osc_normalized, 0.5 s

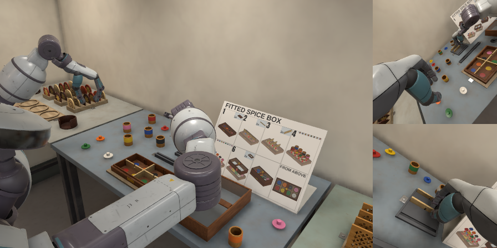R 875 344 840, 0 0 -100, 95 30 0, 0, tips 22 48 153, 34 68 154, 9 68 154. L 496 620 1066, 0 0 -100, -100 0 0, 36, tips 21 -30 153, 30 -86 155, 6 -86 154. Base. Camera 238 -608 1511, 47 77 -43, 86 -51 1

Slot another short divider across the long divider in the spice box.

[-0.226, 0.043, 0.298, -0.007, -0.023, 0.270, 1.00, 0.000, 0.000, 0.000, -0.003, -0.010, -0.001, 0.000, 0.000, 0.000, 0.000, 0.000, 0.000, 0.000, 0.000, 0.000, 0.40, 0.000, 0.000, 0.000, 0.000, 0.000, 0.000, 0.000, 0.000, 0.000, 0.000, 0.000, 0.000]
